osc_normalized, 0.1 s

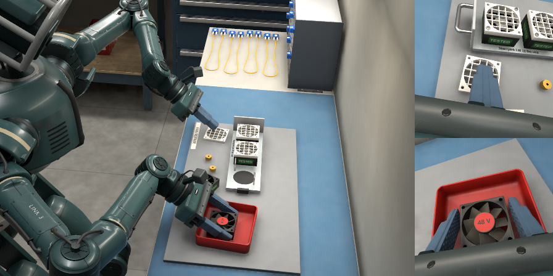R 534 -163 29, 82 -8 -57, -10 -100 0, 68. L 464 207 45, 76 -11 -64, -14 -99 0, 0. Base. Camera 563 -1094 917, -7 81 -58, 99 10 2

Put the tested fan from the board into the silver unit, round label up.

[-0.014, 0.000, 0.031, 0.000, 0.000, 0.000, -0.24, 0.000, 0.000, 0.000, 0.000, 0.000, 0.000, 1.00, 0.000, 0.000, 0.000]
